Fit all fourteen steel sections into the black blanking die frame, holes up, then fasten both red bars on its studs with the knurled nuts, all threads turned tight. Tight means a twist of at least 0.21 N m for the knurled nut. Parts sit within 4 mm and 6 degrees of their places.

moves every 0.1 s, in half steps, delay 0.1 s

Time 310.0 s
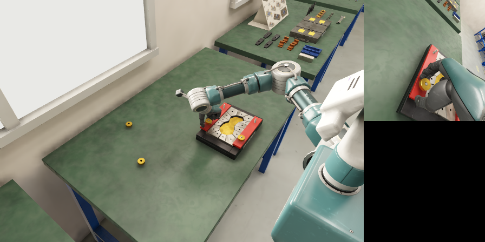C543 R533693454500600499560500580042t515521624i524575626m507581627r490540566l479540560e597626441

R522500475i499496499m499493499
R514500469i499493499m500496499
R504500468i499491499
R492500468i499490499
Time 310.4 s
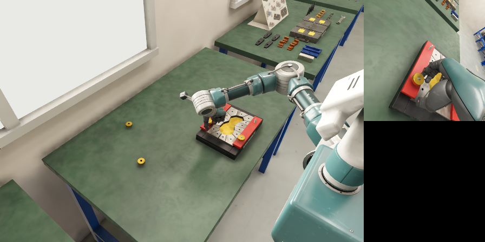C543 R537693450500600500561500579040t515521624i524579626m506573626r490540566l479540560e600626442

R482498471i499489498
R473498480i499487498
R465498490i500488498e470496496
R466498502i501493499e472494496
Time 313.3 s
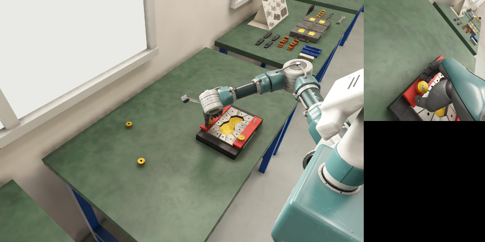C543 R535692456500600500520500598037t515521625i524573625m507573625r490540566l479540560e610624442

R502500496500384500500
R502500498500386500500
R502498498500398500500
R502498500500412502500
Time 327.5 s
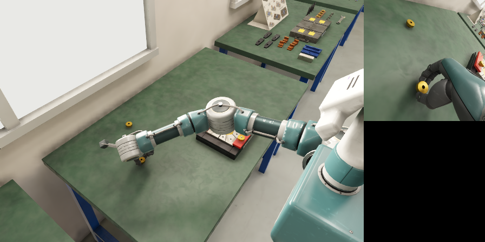C543 R464705411500600500523500597022t515529625i523566625m506566625r490541557l479541552e537638404

R536438526t501523492m500488495
R551428539t502525491i499487496m500487495r500501499
R563432548498498500500r500502499
R572438554i498488496
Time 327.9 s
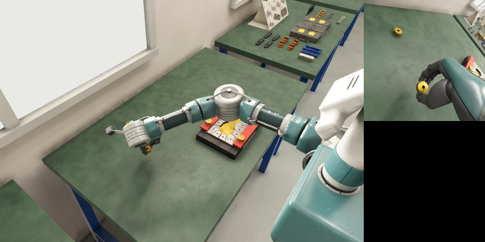C543 R472692417500600500523500597022t514529624i524565625m506566625r490542556l478542551e544632413

R574454555500498498500e570472562
R572472554e570474554
R572488554
R572494554500498500500
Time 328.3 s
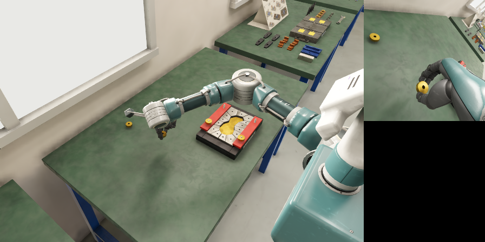C543 R487685429500600500521500598022t514529624i524565625m506566625r490543556l478542551e559626427

R572496556
R574498553500498498500
R574500553e574494529
R572498554e578492527
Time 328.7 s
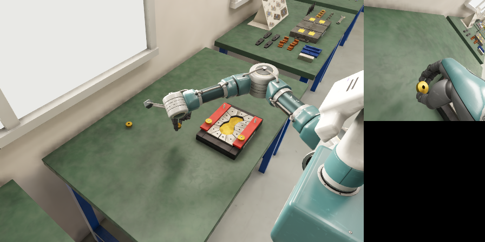C543 R502684441500600499520501598022t514529624i524565625m506566625r490543556l478542551e575625436

R572498554e580494523
R572500554500498500500e581498519
R572498556e583498515
R572498556e583500511
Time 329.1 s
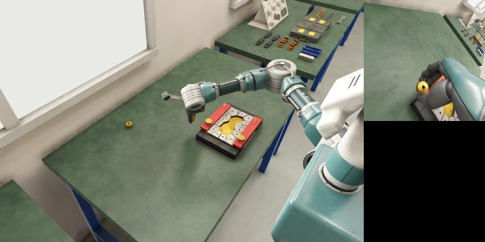C543 R517684453500600499519501598022t514529624i524565625m506566625r490543556l478542551e591624441

R574498553500498500500e578498505
R574496553e580498503
R572496554e576496497
R572498554502498500500t504525491
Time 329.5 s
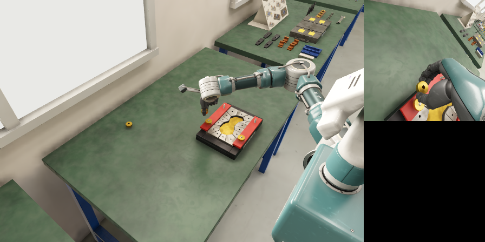C543 R532684465500600499518501598022t514529624i524565625m506566625r490543556l478542551e608623442

R572500554
R574498553
R567498550
R559500544500498500500
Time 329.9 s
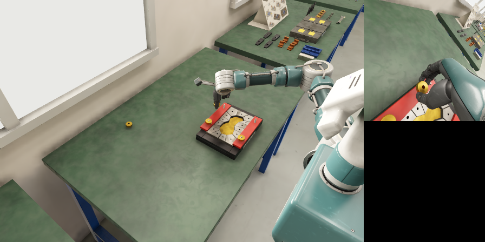C543 R547684477500600500517500599022t515529624i524565625m506566625r490543556l478542551e623624441

R546502533
R531502520
R515500509
R506498502
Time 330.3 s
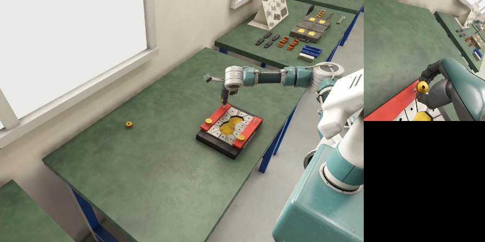C543 R555685483500600499516501599022t515529624i524565625m506566625r490543556l478542551e632624438

hold
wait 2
R500506498
R498512498500500498500
R498514498
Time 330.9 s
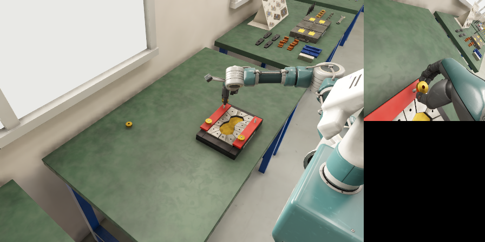C543 R556685484500600500516500599022t515529624i524565625m506566625r490543556l478542551e632624438

R500510496
R502508496
R502506496
R502506498
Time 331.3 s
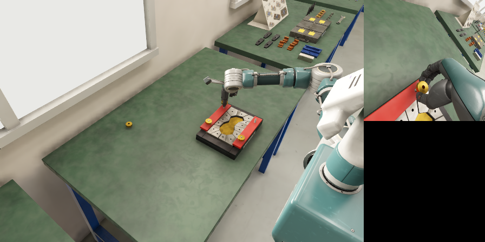C543 R556688484501600500516500599022t515529624i524565625m506566625r490543556l478542551e631625439

R502508498
R502508498
hold
hold
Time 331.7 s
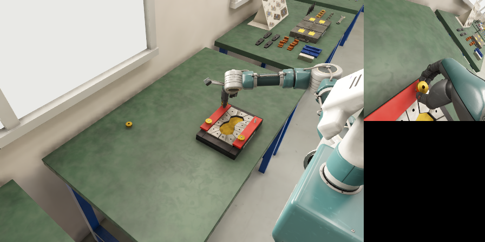C543 R556689484501600499516500599022t515529624i524565625m506566625r490543556l478542551e631626439

R500496496
hold
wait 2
R498496496
hold
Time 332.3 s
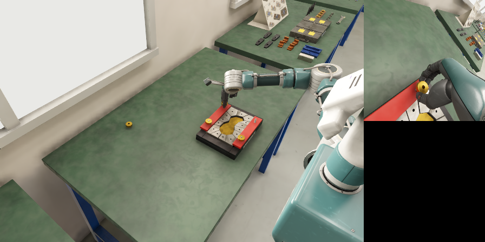C543 R556689484501600499516500599022t515529624i524565625m506566625r490543556l478542551e631626439

hold
R502502498
R502504500500502500500
R502508500500516500500e486496505
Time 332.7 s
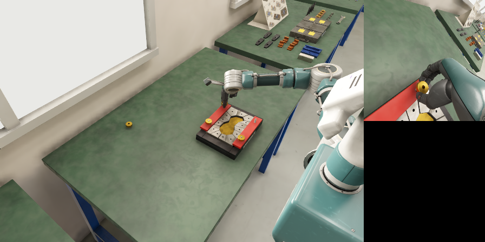C543 R556689484501600500516500599022t515529624i524565625m506566625r490543556l478542551e631626439

R502510498500532500500
R500506498502548500500
R502502498502558500500
R500496498502554500500
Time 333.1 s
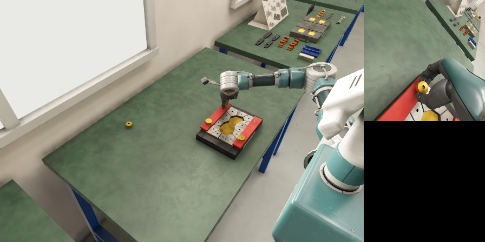C543 R556691484501600499536501593022t515529624i524565625m506566625r490543556l478542551e626626440

R502496498500544498500t503519494i499491497m500490496
R502496498500526498500t501506498i500497499m500496499
Rt500499500i500501500m500501500
Rt500499500i499502500
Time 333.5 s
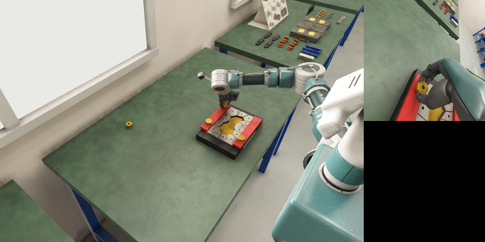C543 R556691484501600499562500578023t514528624i524565625m506566625r490543556l478542551e618627441

Rt500499500i499502500m500502500
Rt500499500i500502500m500502500
Rt500494500i500505500m500505500r500499501l500499501
Rt501494500r500499502l500500503
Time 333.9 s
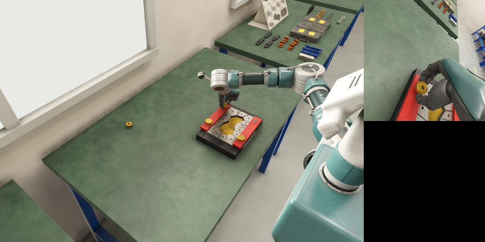C543 R556691484501600499563500578028t514525625i524568625m506569625r490543556l478542551e618627441

Rt501496500r500498506l500499503
Rr500499504l501498506
hold
Rr500500502l500500503
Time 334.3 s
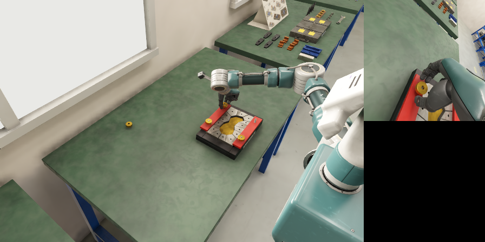C543 R556691484501600499563500578037t515520625i523572625m506573625r490541561l479540556e618627441

Rl500500502
Rr500500502
Rr500500502
R500498494t500501500r500500502
R497500482500500502500r500500502
R496502470
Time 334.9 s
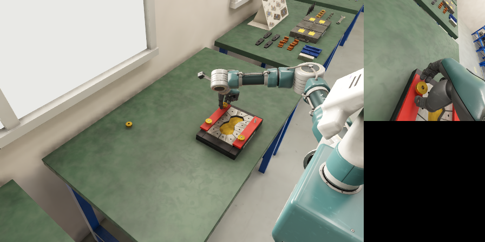C543 R556691484501600499563500578037t515520625i523572625m506573625r490541564l478539559e618627441

R504502468r500499501
R510500469e510492499
R506500468i499493500e506492500
R496500466i499491500e500498500
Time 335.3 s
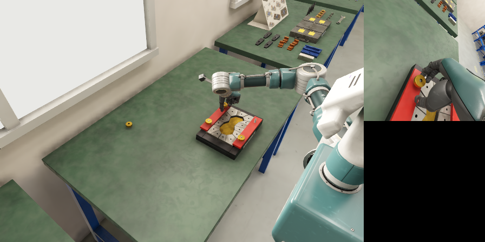C543 R557692479501600500563500578040t515521625i525579626m506573625r490540566l479539559e620626441

R486500469i499489499
R476500475i499487499
R469500486i500487498
R464498496
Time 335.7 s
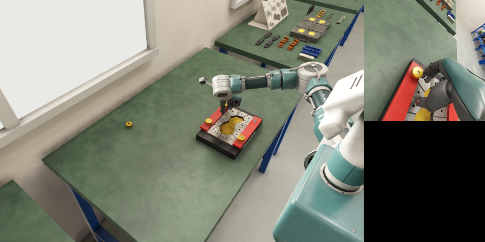C543 R557692474501600499564500577039t515521625i522576626m506573625r490540566l479539559e619626441

R466498508
R475500514i501501500
R477500515i501505501
R475502520i500506501
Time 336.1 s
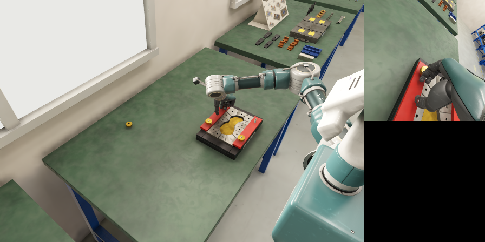C543 R550691474501600499563500577032t515521625i523566624m504570625r490540566l479539559e613626442

R480504525i500505501m502505502
R488506527m502508502
R502506528m502510503
R513504523m502511503
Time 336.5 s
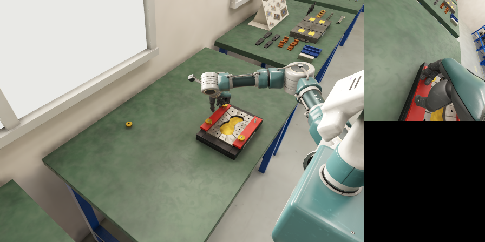C543 R545691479501600499563500578033t515521625i524572625m506567623r490540566l479539559e609627442

R523502519m501511503
R529502510m500509502
R530500500
R531500488
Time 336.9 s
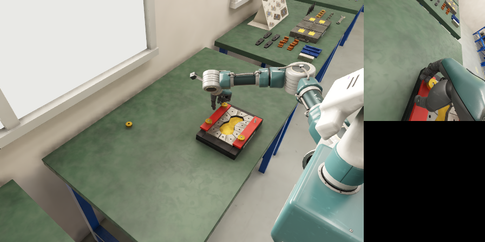C543 R548692484500600499562500578038t515521625i524572625m508576626r490540566l479539559e611627442

R529498482m498499500
R527498478m498496499
R523498477m498494499
R520500473m499494499
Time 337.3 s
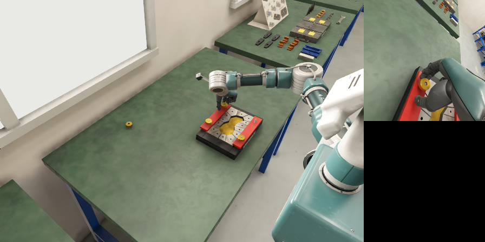C543 R554692482500600500563500578041t515521625i525576626m507579627r490540566l479539559e617627441

R514500469i498493499m500496499
R506500468i498491499e506494500
R492498468i498489499
R482498473i499488499
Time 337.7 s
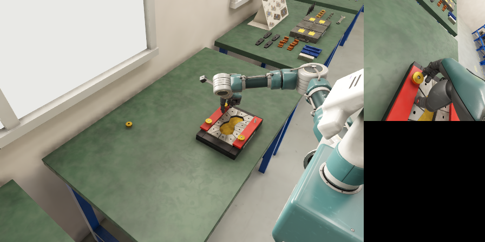C543 R558692477501600500563500578040t515521625i524579626m506573625r490540566l479539559e621627441

R473498480i500488498
R467498488i501489498
R466498502i501496499
R475500510i501502501
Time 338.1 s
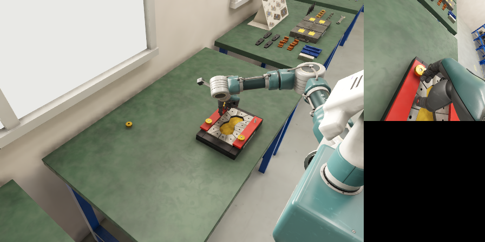C543 R553692473500600499563500578034t515521625i523567624m506573625r490540566l479539559e617626441

R479500513i501505501
R477502517i501505501
R475502524i500505501
R482504527m502506502
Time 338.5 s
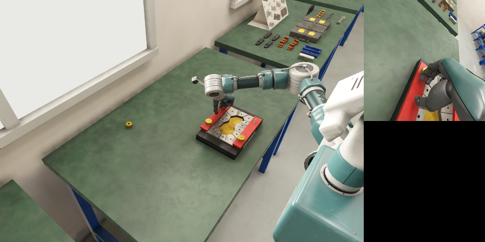C543 R549691475501600499563500577033t515521625i524571625m505568624r490540566l479539559e612627442

R494504528i500501500m502509503
R506504526m502510503
R517504521m502511503
R525502514m501510503
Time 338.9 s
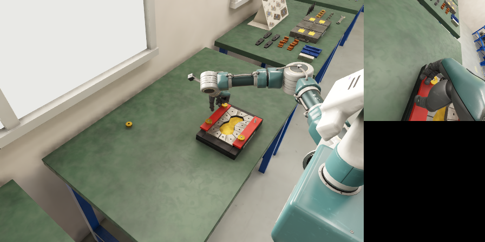C543 R545692481501600499563500578034t515521625i524573626m507568624r490540566l479539559e608627442

R530500506m500507501
R532498496
R531500486m499502500
R529498482m498497500
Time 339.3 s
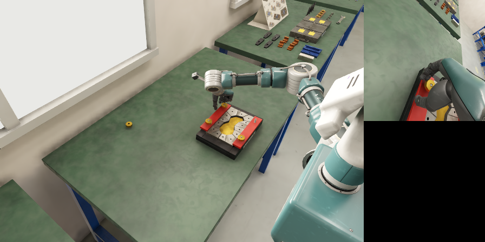C543 R550692484500600499562500578040t515521625i524573625m509580627r490540566l479539559e613627442

R522496495m498495499
R518494507m498494499e510494499
R512496507i499498500m499495499e506490500
Re500498500
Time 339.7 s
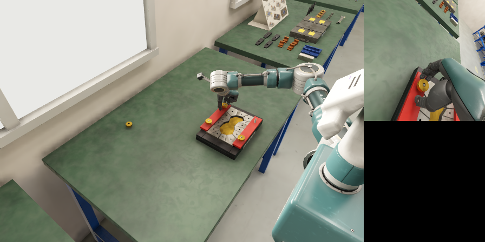C543 R555692483500600499563500578039t515521625i524574626m507576626r490540566l479539559e618627441

hold
R500498498
R500498496
R499500484
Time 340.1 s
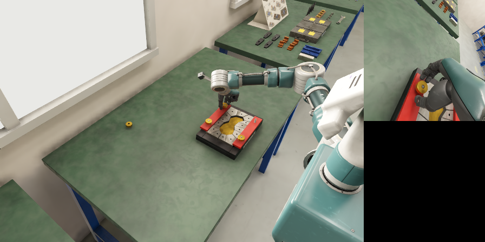C543 R556692484500600499563500578037t515521625i524573626m506573626r490540566l479539559e618626441

R498502474
R504500470
R510500469
R508500467i499493499
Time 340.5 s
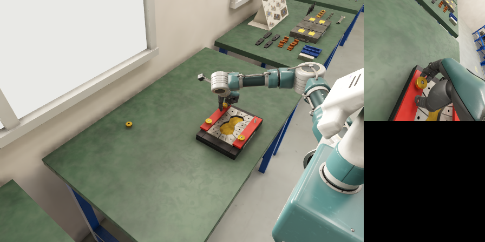C543 R556692480500600500563500578040t515521625i525579626m506573626r490540566l479539559e619626441

R498500466i499491499
R486500469i499489498
R476498475i499487498
R467498486i500487498
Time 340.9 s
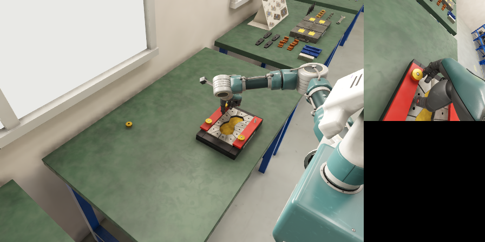C543 R557692475501600499563500577040t515521625i523579626m506573626r490540566l479539559e620627441

R462498496
R464498508
R475500514i501502501
R479498517i501505501
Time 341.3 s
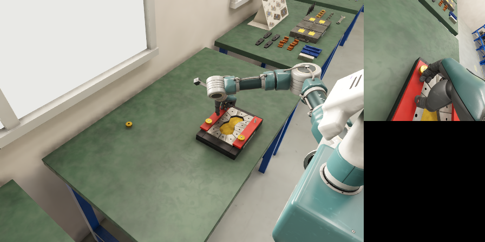C543 R551692474501600499563500578033t515521625i523566624m505572625r490540566l479539559e614627442

R477502519i500506501e478496501
R482504525m502506502
R488504527m502508502
R502504528m502510503
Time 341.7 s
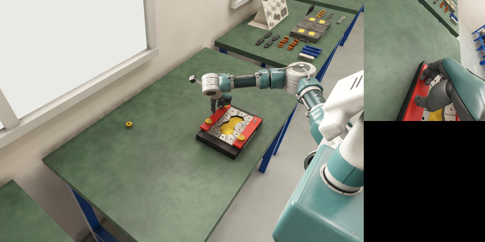C543 R546692477501600499563500578033t515521625i524572625m505566624r490540566l479539559e609627442

R514504525m502511503
R523502519m501511502
R529500510m500508501
R530498498
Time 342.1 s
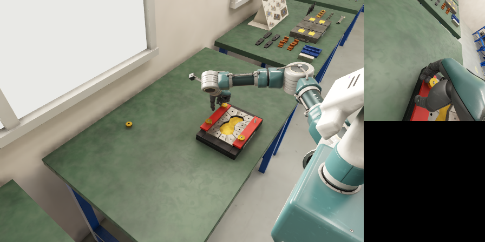C543 R547693483501600499563500578037t515521625i523572625m508574626r490540566l479539559e610627442

R531498488
R529498482m498498500
R525498478m498495500
R523498477m498494499
